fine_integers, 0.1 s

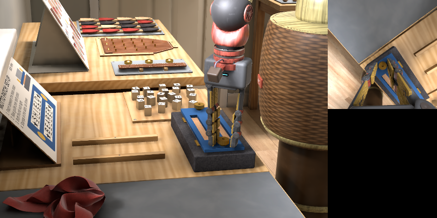R 365 453 67, 0 0 -100, 91 -41 0, 33. Camera 527 1555 555, -2 -93 -36, -100 2 1
36463,45295,6685,26407,16986,-81,3289

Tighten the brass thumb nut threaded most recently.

36460,45303,6688,25513,18296,-89,3288
